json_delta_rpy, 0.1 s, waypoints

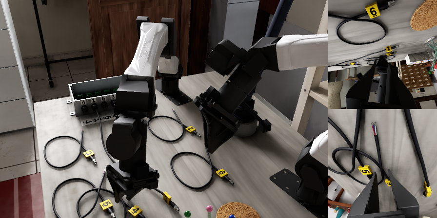R 442 67 17, 23 27 -93, -97 6 -22, 26. L 229 120 110, 66 -9 -75, 42 87 26, 26. Camera 649 547 603, -46 -69 -55, -84 55 1

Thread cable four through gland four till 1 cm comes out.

{"right": {"position": {"x": 1.3, "y": 1.5, "z": -1.8}, "rotation": {"roll": 0.8, "pitch": 0.0, "yaw": 0.3}, "grip": 0.00}, "left": {"position": {"x": 0.4, "y": -0.4, "z": 0.5}, "rotation": {"roll": -0.1, "pitch": 0.0, "yaw": -0.1}}}
